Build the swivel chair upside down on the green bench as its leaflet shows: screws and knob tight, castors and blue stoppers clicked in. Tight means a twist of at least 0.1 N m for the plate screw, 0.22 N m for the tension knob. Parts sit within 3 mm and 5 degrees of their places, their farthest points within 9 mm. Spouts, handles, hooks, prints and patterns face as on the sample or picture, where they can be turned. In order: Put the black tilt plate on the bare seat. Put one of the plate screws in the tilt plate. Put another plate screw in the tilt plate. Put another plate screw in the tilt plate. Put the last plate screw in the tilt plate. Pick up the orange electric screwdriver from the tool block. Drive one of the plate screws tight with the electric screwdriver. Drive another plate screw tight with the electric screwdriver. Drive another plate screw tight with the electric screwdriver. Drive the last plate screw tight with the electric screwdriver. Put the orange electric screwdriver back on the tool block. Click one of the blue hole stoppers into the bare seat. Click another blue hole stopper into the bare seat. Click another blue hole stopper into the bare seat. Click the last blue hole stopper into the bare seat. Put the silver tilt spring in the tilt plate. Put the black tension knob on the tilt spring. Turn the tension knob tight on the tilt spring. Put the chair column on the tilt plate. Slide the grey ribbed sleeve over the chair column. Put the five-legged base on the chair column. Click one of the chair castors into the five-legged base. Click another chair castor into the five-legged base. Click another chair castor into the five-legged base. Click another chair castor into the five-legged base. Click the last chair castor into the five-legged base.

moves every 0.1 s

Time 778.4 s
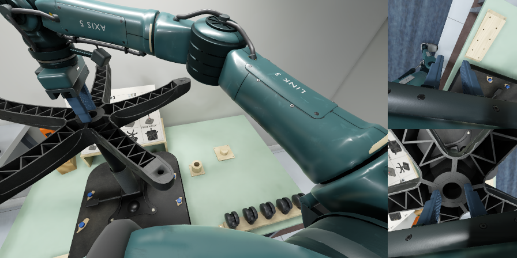C544 R434565330497600500524501403040e509523320 L374611225499600500462499592030e390514165 E478544

R500521500
R500520500
R500520500
R500519500
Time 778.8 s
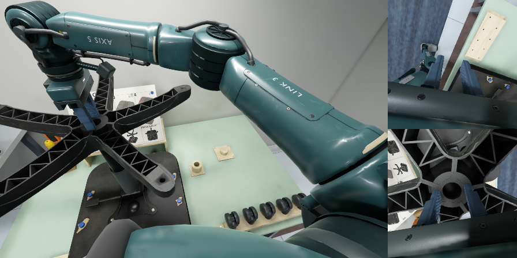C544 R434572330497600500524501403040e510526321 L374611225499600500462500592030e390514165 E478544

R500517500
R500513500
hold
hold
hold
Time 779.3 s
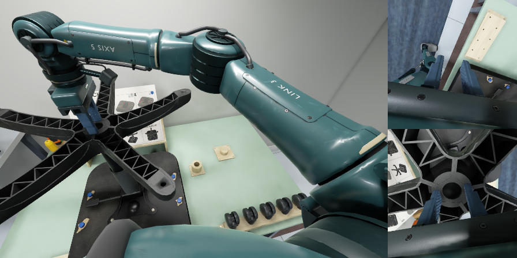C544 R434574330497600500524501403040e510528322 L374611225499600500462500592030e390514165 E478544

R500509500
R500513500
R500516501
R500518501
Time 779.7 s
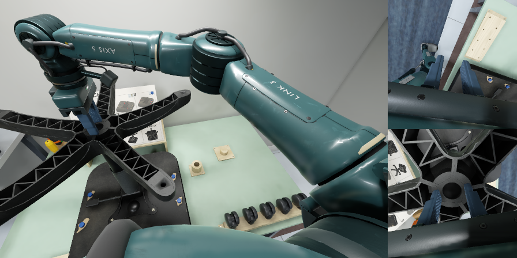C544 R434575330497600500524501403040e510529322 L374611225499600500462499592030e390514165 E478544

R500519501
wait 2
R500506501
R501492501499500499526
R507473501499502500500
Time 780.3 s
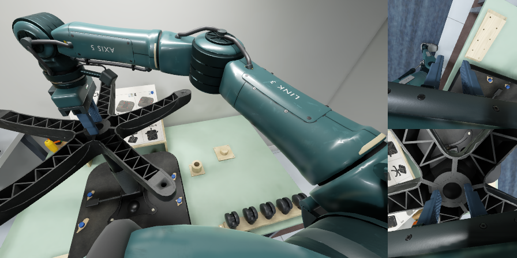C544 R435574330498600499524500403040e510528321 L374611225499600500462500592030e391514165 E478544

R517459499500504501500
R534470498500508500500
R548489498500511500500e548491520 L500500500
R555499499500513500500
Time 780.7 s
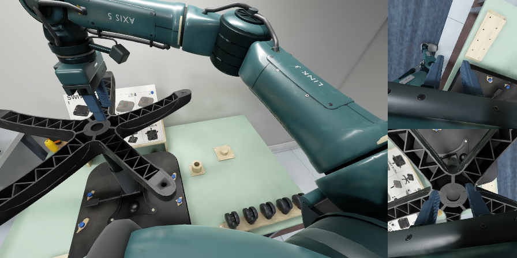C544 R448562330498600500513500401050e523521327 L374611225499600500462500592030e391514165 E478544

R556500498499513499500
R555500498499513499500
R555501498499514499500
R556501498499514500500
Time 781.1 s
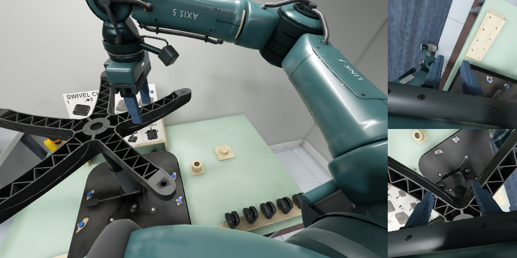C544 R472561329498600500493500400066e547521332 L374610225499600500462500592030e391514164 E478544

R556501498499513500500
R555501498499513499500
R555503498499514499500
R554509498500514499500
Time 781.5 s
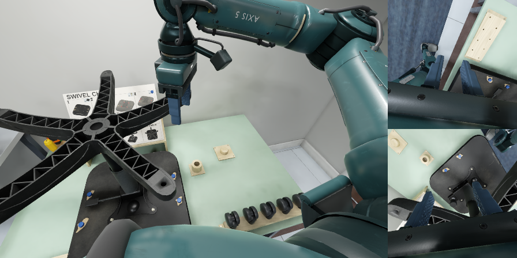C544 R496562328498600500473499404066e571523330 L374610225499600500462500592030e391514164 E478544

R552516497500515499500
R546527495499515499500
R538537495499515499500e541515482
R530545495499514499500e532517484
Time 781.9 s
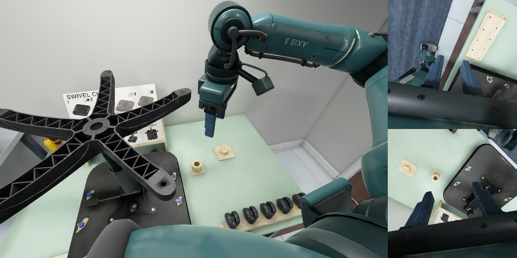C544 R516573326499600500452499412066e591529323 L374610225499600500462500592030e391514164 E478544

R524548494500513500500
R521550494500513500500
R520550494500513500500
R519551493500513500500
